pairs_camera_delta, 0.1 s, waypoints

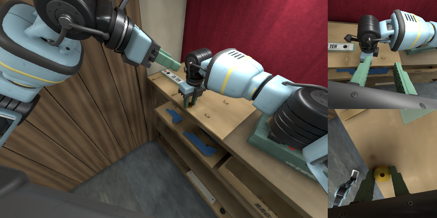R 120 -24 570, 1 68 73, 89 -33 30, 31. L 17 -124 317, 76 16 64, 39 68 -63, 44. Base. Camera 428, 0 -68 -73

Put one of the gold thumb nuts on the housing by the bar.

R: position x=+0 y=-1 z=-1 grip=-10 | L: position x=+0 y=+0 z=+1 rotation rx=+0.0 ry=+0.1 rz=+0.0 | base forward=+0 left=+0 turn_left=+0.0
